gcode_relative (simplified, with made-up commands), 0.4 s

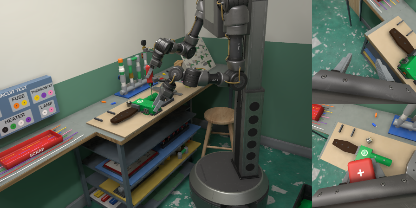R 507 -69 243, 50 -6 -87, -12 -99 0, 42. L 481 290 186, 58 0 -82, 0 -100 0, 70. Base. Camera 488 1610 797, -1 -91 -41, -100 5 -8

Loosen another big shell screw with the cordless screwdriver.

T1 G91 G1 X27.1 Y-46.3 Z-1.7 A0.0 B0.0 C0.0 S31.7
